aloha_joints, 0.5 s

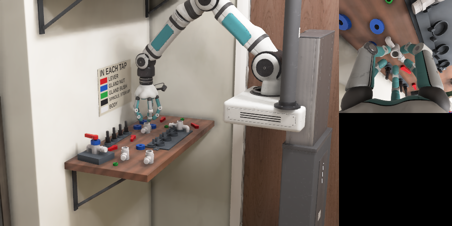R joints 3 40 97 -1 43 -103, 621 -29 75, 0 -1 -100, -19 98 -1, 46, tips 0 -31 147, 30 -10 147, 18 25 147, -18 25 147, -30 -10 147. Torso joints 705. Base. Camera -485 1873 666, 45 -86 -25, -89 -46 0
[0.050, 0.697, 1.697, -0.009, 0.746, -1.801, 0.29, 0.000, -0.031, 0.147, 0.030, -0.010, 0.147, 0.018, 0.025, 0.147, -0.018, 0.025, 0.147, -0.030, -0.010, 0.147, 0.705, 0.000, 0.000, 0.000]

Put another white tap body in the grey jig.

[0.050, 0.723, 1.693, -0.009, 0.725, -1.801, 0.29, 0.000, -0.031, 0.147, 0.030, -0.010, 0.147, 0.017, 0.025, 0.147, -0.019, 0.026, 0.147, -0.030, -0.009, 0.147, 0.705, 0.000, 0.000, 0.000]
